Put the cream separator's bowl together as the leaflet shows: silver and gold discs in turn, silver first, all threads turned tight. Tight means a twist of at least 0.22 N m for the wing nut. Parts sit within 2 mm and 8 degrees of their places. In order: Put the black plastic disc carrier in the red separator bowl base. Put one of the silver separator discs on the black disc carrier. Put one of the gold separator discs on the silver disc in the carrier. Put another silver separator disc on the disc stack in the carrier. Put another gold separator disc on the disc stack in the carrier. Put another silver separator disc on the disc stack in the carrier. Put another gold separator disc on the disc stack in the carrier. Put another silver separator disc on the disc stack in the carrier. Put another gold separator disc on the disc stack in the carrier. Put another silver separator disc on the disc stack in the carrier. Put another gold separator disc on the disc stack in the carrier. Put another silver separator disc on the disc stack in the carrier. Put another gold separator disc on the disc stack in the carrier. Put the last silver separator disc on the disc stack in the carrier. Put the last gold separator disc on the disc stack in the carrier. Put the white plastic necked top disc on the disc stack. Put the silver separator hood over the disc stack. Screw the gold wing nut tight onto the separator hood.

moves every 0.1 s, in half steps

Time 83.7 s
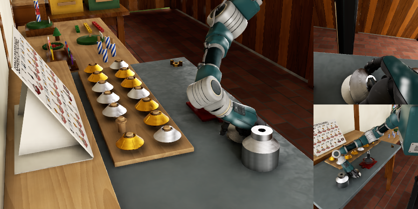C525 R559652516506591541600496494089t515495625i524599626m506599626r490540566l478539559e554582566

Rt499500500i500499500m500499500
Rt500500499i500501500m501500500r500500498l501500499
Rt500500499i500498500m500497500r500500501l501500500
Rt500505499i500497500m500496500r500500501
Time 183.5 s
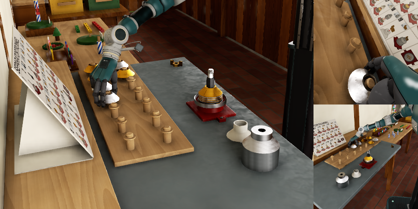C525 R455649577499600497459497409074t516504625i524593625m506592625r490540564l478539558e520571653

R504454501500504500500
R506428500500506500500
R522414497499508498500
R550418493499512498500
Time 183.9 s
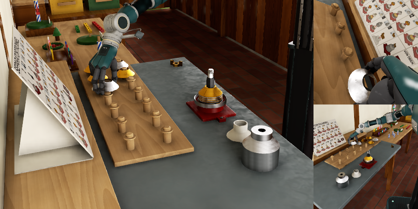C525 R457636577499600497456497410074t516504625i524593625m506592625r490540564l478539558e518565661

R578436489499512498500
R594458486498510499500
R602470485499510498500
R604472485499510496500
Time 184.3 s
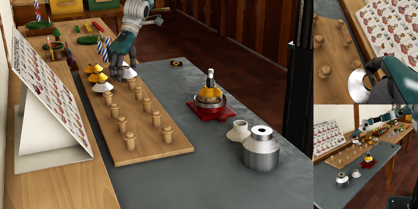C525 R472626575499600497449496414074t516504625i524593625m506592625r490540564l478539558e518559672

R604472483499510496500e505492522
R604474485499510498500
R604474485499510498500
R604474485499510498500
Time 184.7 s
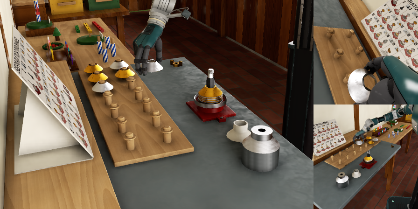C525 R497620572500600496442497419074t516504625i524593625m506592625r490540564l478539558e520559676

R604474483499510498500
R604476485499510498500
R604478485499510498500
R606484484499510498500
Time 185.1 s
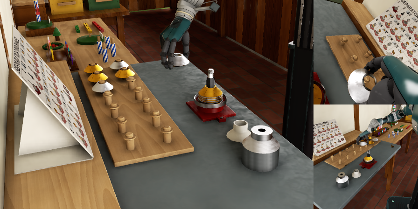C525 R519614569501600495436497423074t516504625i524593625m506592625r490540564l478539558e521565673

R602490485499508498500
R598494487499508498500e510540459
R583496489501506498500
R556498491502504499500
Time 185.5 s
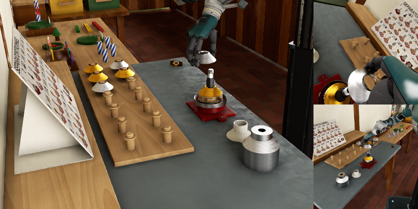C525 R537612567502600494431497427074t516504625i524593625m506592625r490540564l478539558e524574665

R530500495
R515500500
hold
hold
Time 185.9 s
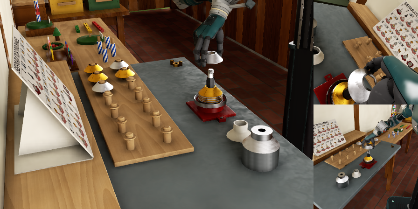C525 R543612566502600495430498428074t516504625i524593625m506592625r490540564l478539558e525576662

R502498499
R502506499
R504520501499500498500
R504538501499498496500
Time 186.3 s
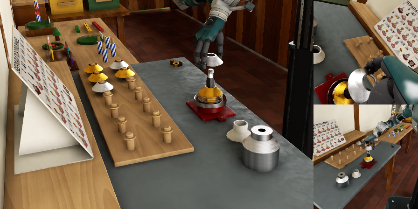C525 R543615566503600495431498428074t516504625i524593625m506592625r490540564l478539558e525577663

R504554501496496495500
R503562503
R503562503
R504550501
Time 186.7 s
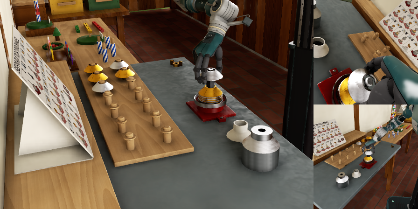C525 R543627566505600493432499427074t516504625i524593625m506592625r490540564l478539558e528579667

R504536499500500500500
R502524499
R502520501e499498502
R502520501
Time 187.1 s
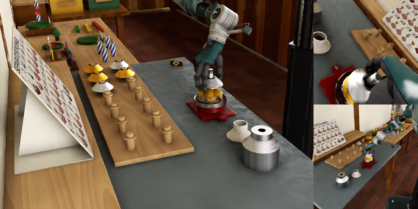C525 R543634566505600493432499427074t516504625i524593625m506592625r490540564l478539558e530581667

R502522499
R504520501
R502510501
hold
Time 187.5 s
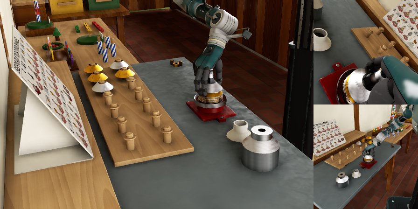C525 R543637566505600493432499427073t516504625i524594625m506592625r490540564l478539558e531582667

hold
hold
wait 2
R502500499
hold
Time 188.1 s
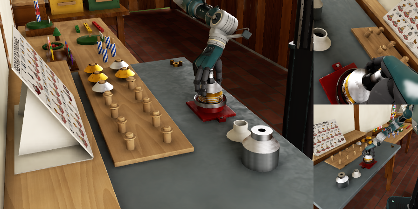C525 R543638566505600493432499427073t516504625i524594625m506592625r490540564l478539558e531582667

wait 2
Rt500501500i500499500
Rt501500500i500500501
Rt500499500i500501500m500501500
Rt500498500i500502500m500502500
Rt500497500i500502499m500503500
Rt500497500i500503500m500504500
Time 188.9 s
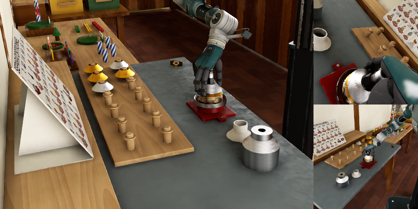C525 R543638566505600493432499427077t516502625i524596625m506594625r490540564l478539558e531582667

Rt500491500i500507500m500508500r500500501l500500501
Rt500487498m500511500r500500502
Ri500505500
Ri500504499l501500501
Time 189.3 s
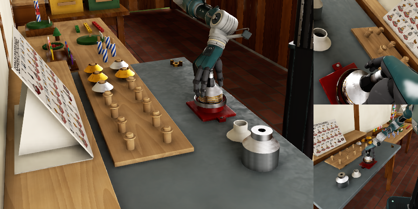C525 R543638566505600493432499427096t516492624i524603625m506603625r490540565l478539559e531582667

hold
Rt500499500
hold
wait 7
R502492499
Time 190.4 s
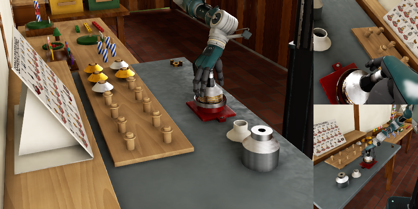C525 R543637566505600493432499427096t516488623i524606624m506606625r490540566l479539559e531582667

R502478499
R502454499
R504426499501498502500
R496410507
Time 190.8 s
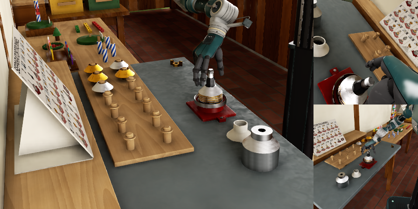C525 R543625566505600493432498427096t516488623i524606624m506606625r490540566l479539559e528579667

R479410521501496502500e468446518
R458432540
R438464559502498501500
R429490570502498501500
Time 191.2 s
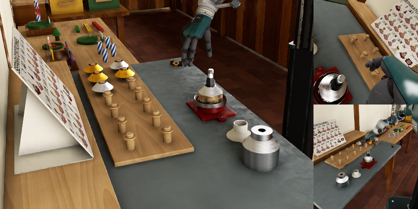C525 R534614574504600495434498425096t516488623i524606624m506606625r490540566l479539559e523566676

R426504573501498502500
R426510573501498502500
R426514571501498502500
R426518571501498502500
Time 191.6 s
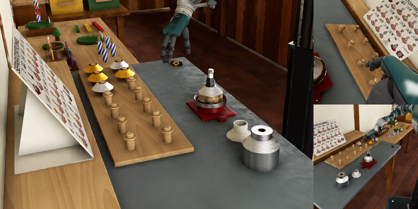C525 R515617592502600495435498424096t516488623i524606624m506606625r490540566l479539559e524548692

R426520571501498502500
R426520571501496504500
R426520571
R426520573501498502500
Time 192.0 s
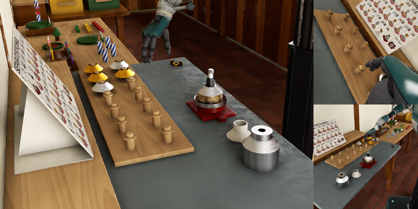C525 R500621605501600496437498423096t516488623i524606624m506606625r490540566l479539559e527535699

R426518573501498502500
R428518572501498502500
R427518570501498504500
R432518565
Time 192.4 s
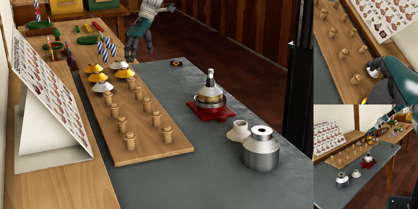C525 R481627622500600496438497422096t516488623i524606624m506606625r490540566l479539559e528529701

R440516558502498501500
R447514552
R452524548501498504500
R455538545501498504500
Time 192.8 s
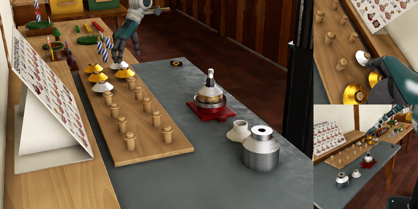C525 R469632634499600497439497421096t516488623i524606624m506606625r490540566l479539559e528531701

R468542533
R486536515501498502500
R501522502
R506508498
